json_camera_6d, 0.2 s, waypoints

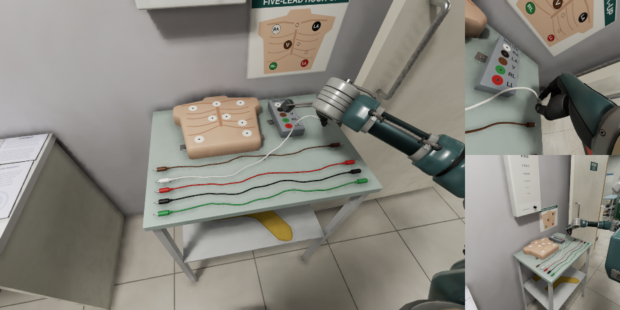R 281 -109 667, 32 50 81, 17 -87 46, 1, tips 15 35 124, 16 58 126, 6 44 67, -10 42 59, -22 41 53. Base. Head -10 50. Camera 530, 0 -64 -77
{"arm": {"position": [0.281, -0.109, 0.667], "rotation": [-0.932, 0.006, 0.361, 0.174, -0.869, 0.464], "gripper": 0.001, "thumb": [0.015, 0.035, 0.124], "index": [0.016, 0.058, 0.126], "middle": [0.006, 0.044, 0.067], "ring": [-0.010, 0.042, 0.059], "little": [-0.022, 0.041, 0.053]}, "base": [0.000, 0.000, 0.000], "head": [-0.173, 0.872]}

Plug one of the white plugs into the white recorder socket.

{"arm": {"position": [0.261, -0.132, 0.676], "rotation": [-0.935, -0.226, 0.273, 0.326, -0.850, 0.413], "gripper": 0.000, "thumb": [0.016, 0.041, 0.123], "index": [0.017, 0.053, 0.124], "middle": [0.006, 0.044, 0.067], "ring": [-0.010, 0.042, 0.059], "little": [-0.022, 0.041, 0.053]}, "base": [0.000, 0.000, 0.000], "head": [-0.173, 0.872]}
